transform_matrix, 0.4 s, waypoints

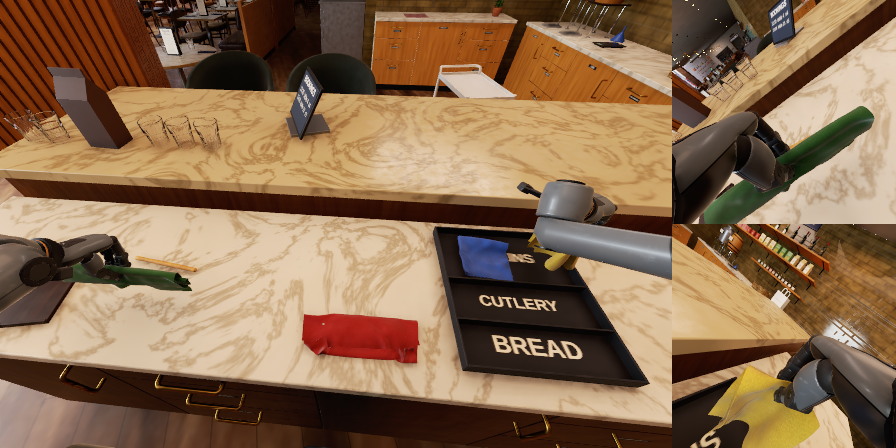R 646 -530 171, 16 -35 -92, 42 -83 38, 0, tips 15 36 124, 24 50 125, 6 53 125, -13 48 121. L 428 525 137, 3 -4 -100, -100 -1 -3, 0, tips 16 -36 123, 24 -52 125, 6 -51 124, -13 -51 121. Base. Head 6 46. Camera 130 8 644, 69 7 -72, 10 -100 0
right matrix: 0.895 0.417 0.157 0.646 0.445 -0.825 -0.347 -0.530 -0.016 0.381 -0.924 0.171; gripper: 0.000; thumb: 0.015 0.036 0.124; index: 0.024 0.050 0.125; middle: 0.006 0.053 0.125; ring: -0.013 0.048 0.121
left matrix: 0.013 -1.000 0.026 0.428 -0.999 -0.014 -0.037 0.525 0.037 -0.026 -0.999 0.137; gripper: 0.000; thumb: 0.016 -0.036 0.123; index: 0.024 -0.052 0.125; middle: 0.006 -0.051 0.124; ring: -0.013 -0.051 0.121
base: 0.000 0.000 0.000
head: 0.098 0.799

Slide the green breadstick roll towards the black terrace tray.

right matrix: 0.752 0.632 0.188 0.641 0.659 -0.717 -0.228 -0.526 -0.010 0.295 -0.955 0.174; thumb: 0.021 0.067 0.110; index: 0.022 0.032 0.116; middle: 0.006 0.042 0.119; ring: -0.012 0.048 0.121
left matrix: 0.006 -1.000 0.027 0.434 -0.999 -0.007 -0.050 0.505 0.050 -0.027 -0.998 0.142; thumb: 0.017 -0.044 0.121; index: 0.023 -0.045 0.123; middle: 0.006 -0.049 0.123; ring: -0.013 -0.049 0.120
